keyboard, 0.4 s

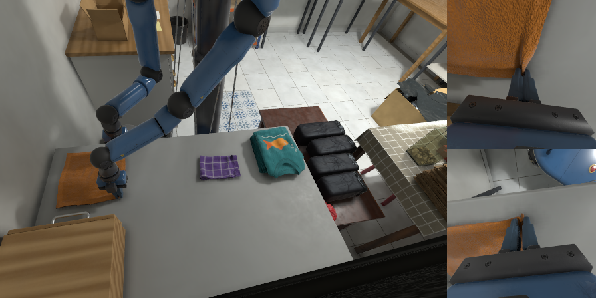R -390 884 608, -2 100 -1, 96 2 26, 11. L -341 883 382, 1 99 -15, 98 2 18, 4. Base. Camera 900, 8 81 59, 99 -10 0

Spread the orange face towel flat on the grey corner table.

R> a5 s1 x7 L> a3 r1 s1 x3
